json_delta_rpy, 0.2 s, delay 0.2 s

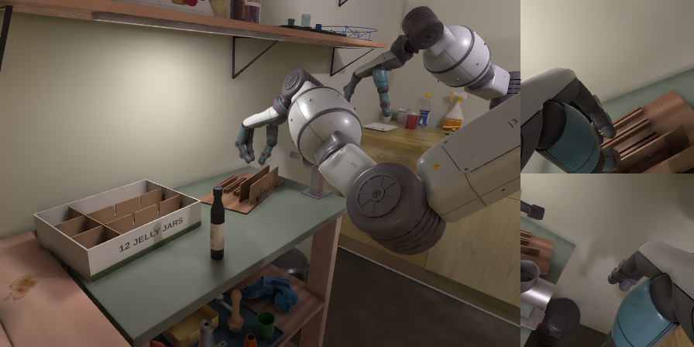R 697 -59 272, 0 0 -100, 100 0 0, 119, tips 21 -14 152, 30 130 154, 6 130 155. L 862 225 117, 7 3 -100, -92 -39 -8, 15, tips 22 -41 153, 29 -76 155, 6 -76 154. Base. Camera 160 853 408, 69 -64 -34, -66 -75 5

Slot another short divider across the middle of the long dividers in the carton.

{"left": {"position": {"x": -0.2, "y": 0.4, "z": -13.3}, "rotation": {"roll": -0.3, "pitch": 0.4, "yaw": 0.0}, "grip": 0.13}}
